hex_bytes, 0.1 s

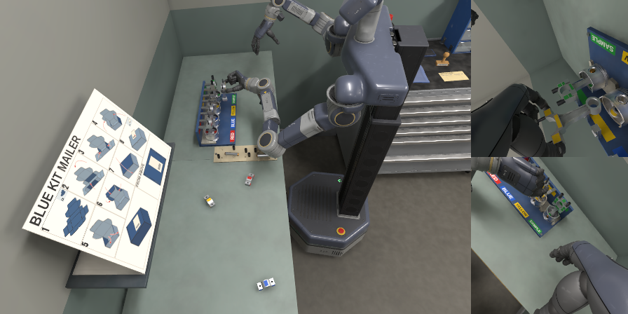R 87 832 1411, 25 97 6, -94 26 -23, 96, tips 15 -12 123, 21 106 124, 4 106 125, -13 107 122, -28 104 102. L -137 902 1206, -97 23 1, -1 1 -100, 35, tips 15 -12 124, 15 -79 125, 7 -45 62, -10 -43 56, -22 -42 51. Base. Camera 1074, -7 77 64, 100 9 0

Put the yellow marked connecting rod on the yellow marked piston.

8008008008008008000008008008008008008008008008008008008008008008007F07F586F7F5804827CC0800800800800800800800800800800800800800800800800800800
